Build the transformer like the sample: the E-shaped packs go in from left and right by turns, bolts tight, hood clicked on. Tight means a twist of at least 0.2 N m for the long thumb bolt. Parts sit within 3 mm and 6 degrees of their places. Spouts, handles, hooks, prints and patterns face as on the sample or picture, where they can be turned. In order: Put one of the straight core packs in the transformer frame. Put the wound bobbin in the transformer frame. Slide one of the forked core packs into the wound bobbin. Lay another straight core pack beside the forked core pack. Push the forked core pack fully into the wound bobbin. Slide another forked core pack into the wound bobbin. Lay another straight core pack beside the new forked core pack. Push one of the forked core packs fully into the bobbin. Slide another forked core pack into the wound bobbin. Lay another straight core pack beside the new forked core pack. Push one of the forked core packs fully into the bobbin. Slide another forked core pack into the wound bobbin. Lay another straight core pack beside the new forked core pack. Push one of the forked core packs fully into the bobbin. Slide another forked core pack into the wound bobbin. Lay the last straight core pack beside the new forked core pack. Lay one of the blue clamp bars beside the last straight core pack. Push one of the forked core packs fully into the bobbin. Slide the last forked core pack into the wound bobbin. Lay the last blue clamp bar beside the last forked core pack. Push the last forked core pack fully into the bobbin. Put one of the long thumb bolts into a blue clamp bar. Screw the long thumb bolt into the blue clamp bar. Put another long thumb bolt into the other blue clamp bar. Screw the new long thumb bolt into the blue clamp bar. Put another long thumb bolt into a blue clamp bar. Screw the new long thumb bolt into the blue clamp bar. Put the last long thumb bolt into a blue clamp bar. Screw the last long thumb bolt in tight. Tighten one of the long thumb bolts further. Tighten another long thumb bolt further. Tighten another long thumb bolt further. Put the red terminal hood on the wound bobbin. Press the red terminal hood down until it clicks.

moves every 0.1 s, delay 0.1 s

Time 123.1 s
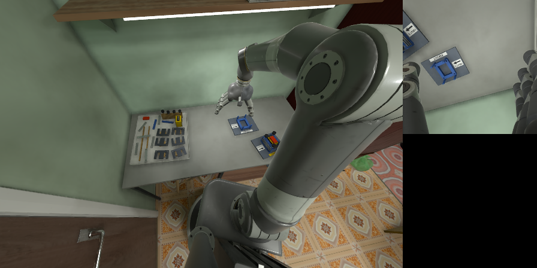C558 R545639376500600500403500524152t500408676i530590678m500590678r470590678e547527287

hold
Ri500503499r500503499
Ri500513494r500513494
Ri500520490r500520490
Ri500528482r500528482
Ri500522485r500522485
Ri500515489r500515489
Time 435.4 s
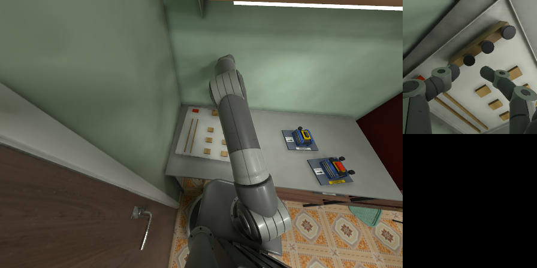C558 R536675426503600497565496424032t500472675i530625656m500527678r470624657e520572336

hold
R501505500500504500500
R501512500500508500500
R500521501500512500500
R500526501500513500500
R500522500500509500500
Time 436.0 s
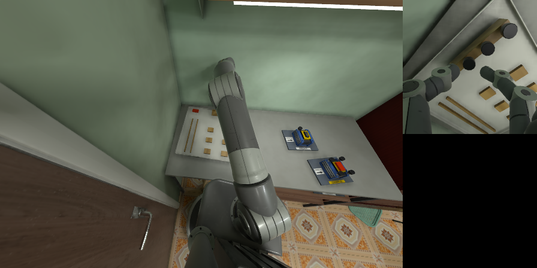C558 R536680426502600496556496417032t500472675i530625656m500527678r470624657e520575338

R500514499
R501507499501501500500
hold
hold
R500499500
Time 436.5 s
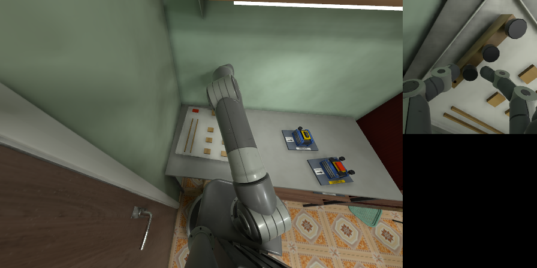C558 R536688426502600497549496413032t500472675i530625656m500527678r470624657e519579339

Rt500503500m500496500
Rt500504500m500495500
Rm500495500
Rt500504500m500495500
Rt500504501m500495500
Rm500499500
Rt500503499i500499501m500493498r500499501
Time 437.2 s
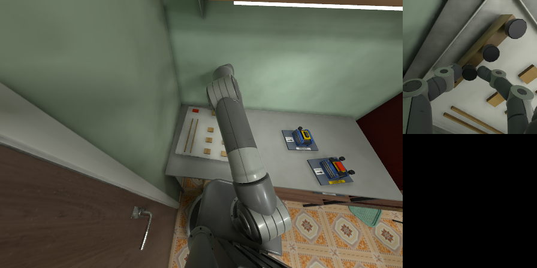C558 R536687426502600497549496413022t500476676i530625656m500521679r470624657e519579339

Rt500510495i500494505m500481492r500496504
Rt500517492i500493506m500470486r500493506
Rt500520491i500492506m500468484r500492506
Rt500521491i500492506m500468484r500492506
Ri500492506m500468484r500492506
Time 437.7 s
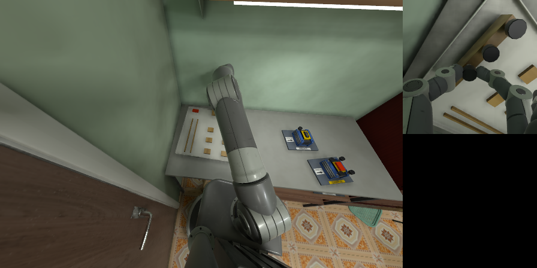C558 R536687426502600497549496413018t500478675i530617663m500519677r470617663e519579339

Ri500492505m500467484r500492505
Rt500521491i500492505m500466483r500492505
Ri500492505r500492505
Rt500522491i500492505r500492505
Ri500492505r500492505
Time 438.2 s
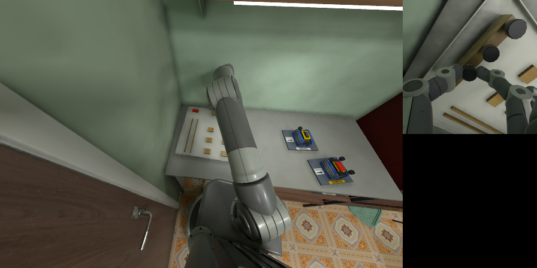C558 R536687426502600497549496413017t500478675i530605671m500519677r470606671e519579339

Ri500491504r500491504
hold
hold
R500498500
R500491500
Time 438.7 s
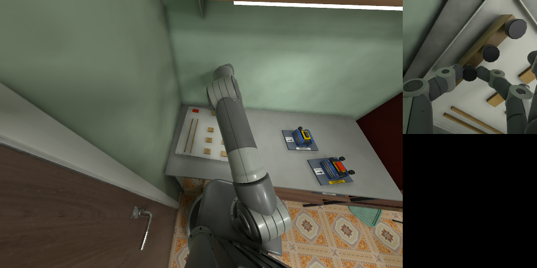C558 R536687426502600497549496413017t500478675i530595675m500519677r470595675e519579339

R500481500
R500465500
R500453500
R500453500
R501461499499499500500
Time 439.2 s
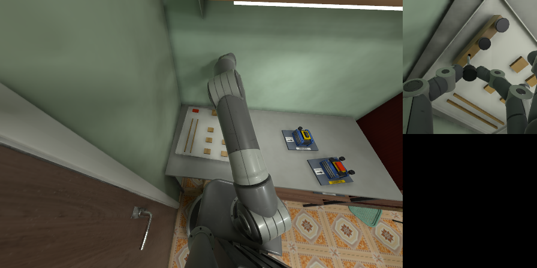C558 R536670426502600497549497413017t500478675i530595675m500519677r470595675e519572336

R506477497499495500500
R512490494500491500500
R523496489500482500500
R534499483499473500500
R544500479499465500500
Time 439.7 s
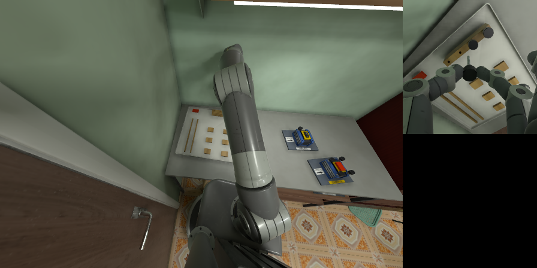C558 R544661422503600497567496426017t500478675i530595675m500519677r470595675e523564332

R550500476500460500500
R552499474500458500500
R552499474500458500500
R553499474499457500500
R552499475499458500500
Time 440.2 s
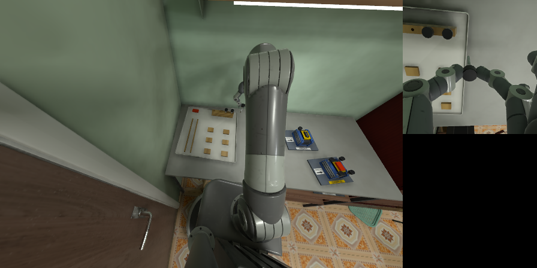C558 R572661409504600500600496495017t500478675i530595675m500519677r470595675e539551325

R552499476500459500500
R550500477500459500500
R550500479499459500500
R551499481499460500500
R550500482500461500500
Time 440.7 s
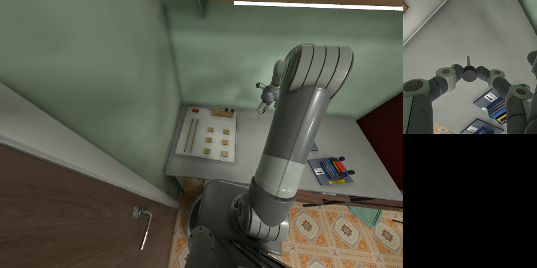C558 R600661396503600502573496569017t500479675i530595675m500519677r470595675e558545317

R549500482500462500500
R548499483500462500500
R549500485500461500500
R549500486500462500500
R549500487500462500500
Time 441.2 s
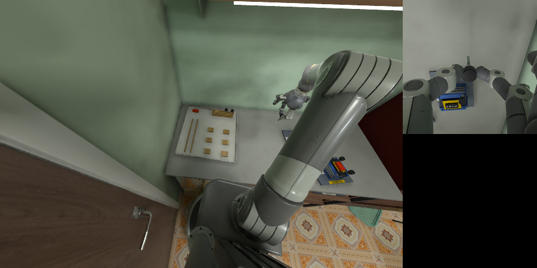C558 R628661387500600504506496600017t500479675i530595675m500519677r470595675e577547311

R549500487500461500500
R549500488500461500500
R549500488500461500500
R549500489500461500500e541523487
R550500489500461499500e546528482
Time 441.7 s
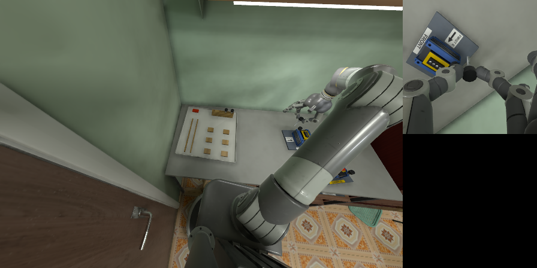C558 R655661380497600502436496577017t500479675i530595675m500519677r470595675e596555307

R550500488501462499500e539530487
R545500489501464500500e530531494
R534504493500472500500e522529499
R524510495500481499500
R513515497500489499500
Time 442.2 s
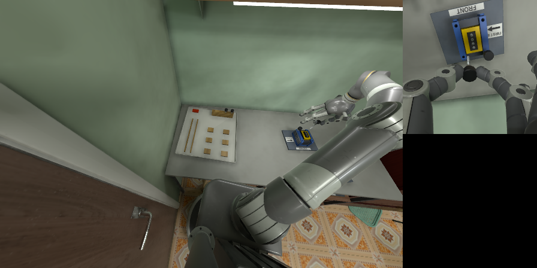C558 R679663374496600501403496524017t500479675i530595675m500519677r470595675e616572302

R504515499
R501510500500499499500
hold
R500500500
hold
R499500501
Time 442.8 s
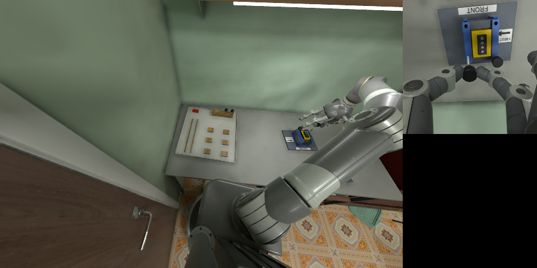C558 R681668374497600501401497517017t500479675i530595675m500519677r470595675e618577302

R500501506500500501500
R500504511
R500507511
R500507506
R500503501
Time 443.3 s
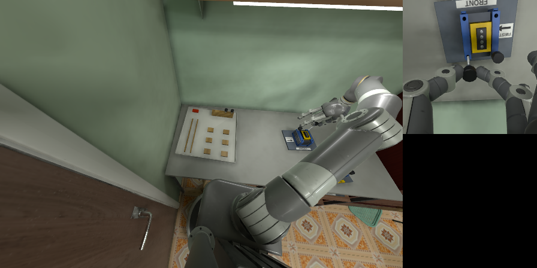C558 R681670377496600500402496517017t500479675i530595675m500519677r470595675e618581305

hold
hold
R500501501
R500502501
R499503500
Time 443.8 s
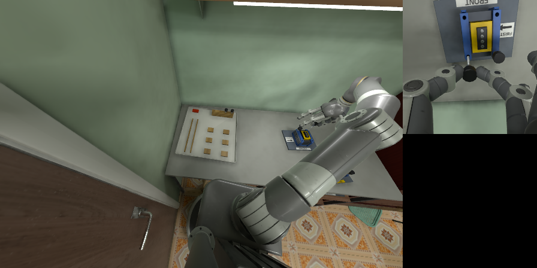C558 R681671378496600501402496517017t500479675i530595675m500519677r470595675e618582306

R499503500
R500503500
R500504500
hold
hold
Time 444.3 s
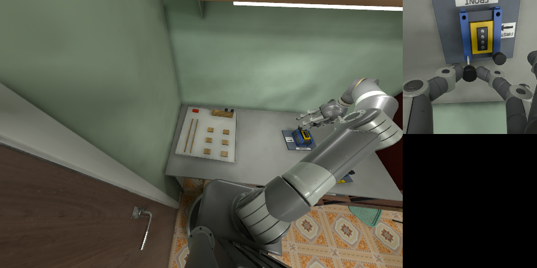C558 R681673378496600500402496517017t500479675i530595675m500519677r470595675e619583306

hold
hold
R500503500
R500506500
R501507499
R501506499
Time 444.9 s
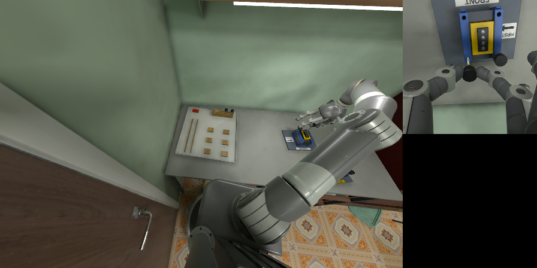C558 R681675378496600501401496517017t500479675i530595675m500519677r470595675e619583306

R500504500
hold
hold
hold
R500503499500494500500
R500507500500489500500
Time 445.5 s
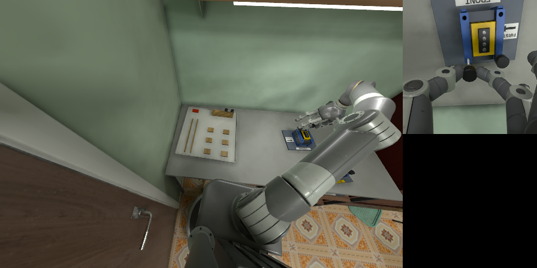C558 R681676378496600501402496517017t500479675i530595675m500519677r470595675e619584306

R500511500500484500500
R500513500501482500500
R500511500501488500500
R500508500500495500500
R500505500
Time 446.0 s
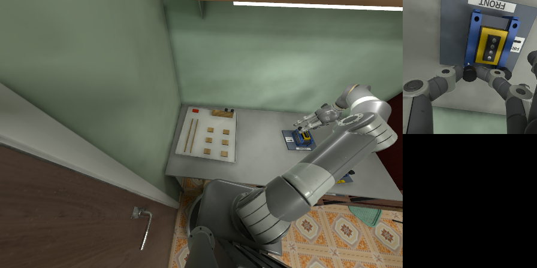C558 R681682378496600500401496491017t500479675i530595675m500519677r470595675e621587306

hold
hold
Ri500499501m500467484r500499501
R499499501500504500500t500526488i500500501m500462480r500500501
R499499501500520500500t500532483m500453471
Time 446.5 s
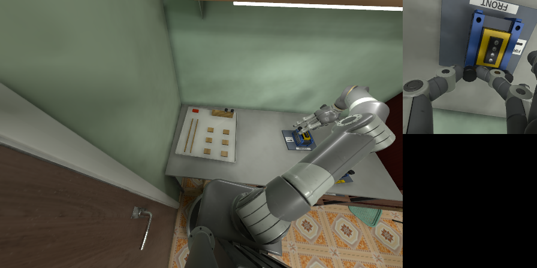C558 R681683377496600500401496491017t500479675i530595676m500519677r470595676e621588307

R499500501500538500500t500533483m500452470e494493504
R499499501500546499500i500499500m500451470r500499500
R500499502500547499500
R501499502500547500500
R501499502500548500500
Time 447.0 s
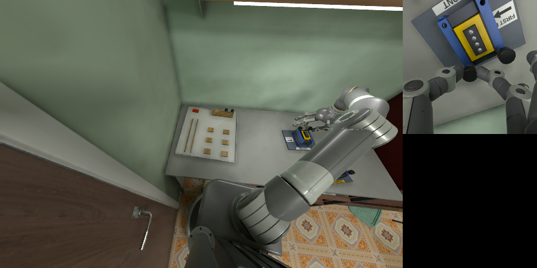C558 R681683378497600503421496561016t500479674i530594676m500518677r470594676e618584308

R501498502499549499500
R502498502499549499500
R502499501499548499500
R503498501500549499500
R503498500500549499500
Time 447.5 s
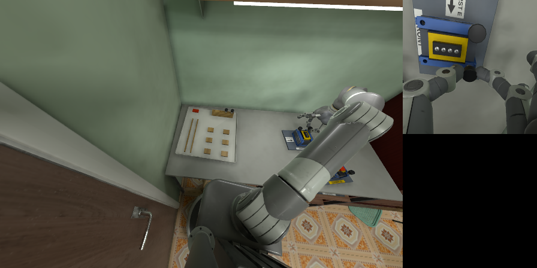C558 R680683378500600503503497600016t500479675i530594676m500518677r470594676e614581311

R503498499499549500500
R503498499499551500500
R503498498499551500500
R502498497499551500500
R502498497499552500500
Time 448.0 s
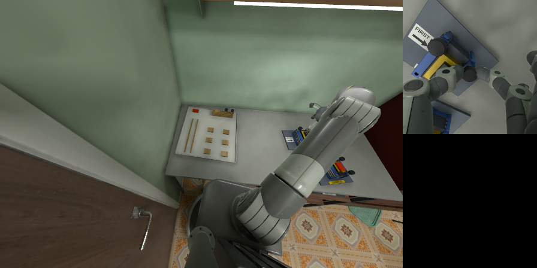C558 R681683379502600502584498555016t500479674i530594676m500518677r470594676e609581316

R501498496499553500500
R501498496499553501500
R500498496499553501500
R499498495500554501500
R499498496500554501500
